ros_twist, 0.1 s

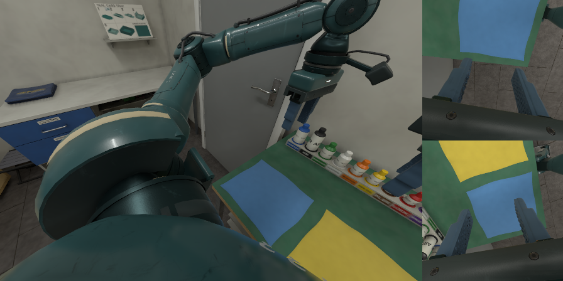R 413 32 320, -1 0 -100, -100 0 1, 55. L 410 231 319, -1 -1 -100, -100 0 1, 53. Base. Head 60 41. Camera 71 74 520, 37 65 -66, 87 -50 0

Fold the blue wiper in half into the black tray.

right_twist: {linear: {x: 0.000, y: 0.000, z: 0.000}, angular: {x: 0.00, y: 0.00, z: 0.00}}
right_gripper: {position: 0.055}
left_twist: {linear: {x: 0.000, y: 0.000, z: 0.000}, angular: {x: 0.00, y: 0.00, z: 0.00}}
left_gripper: {position: 0.053}
cmd_vel: {linear: {x: -0.024, y: 0.024}, angular: {z: 0.26}}
head: {pan: 0.00, tilt: 0.00}
